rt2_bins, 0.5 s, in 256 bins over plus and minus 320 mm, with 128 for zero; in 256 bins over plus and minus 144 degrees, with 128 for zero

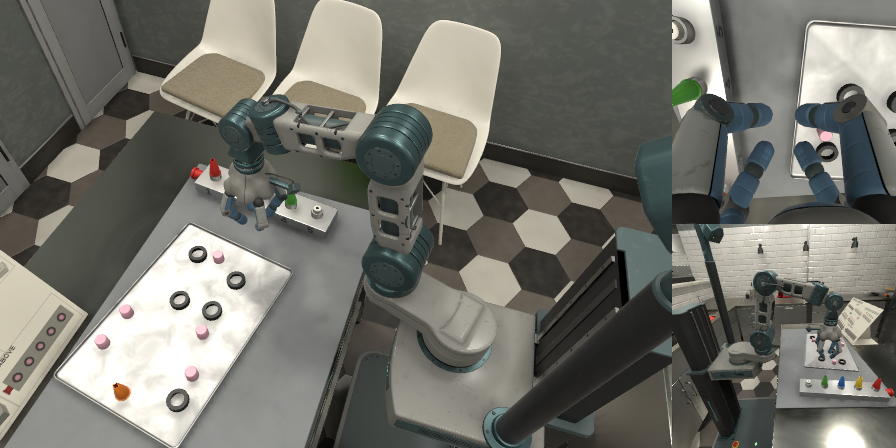R 539 -111 139, 0 -1 -100, 79 62 0, 38, tips 0 -29 157, 28 0 157, 0 29 157, -28 0 157. Base. Camera 228 496 993, 13 -59 -79, -96 -28 5

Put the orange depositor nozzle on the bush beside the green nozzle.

0 145 183 128 128 128 128 193 128 128 128 128 128 128 128 128 128 128 128 128 128 128 128
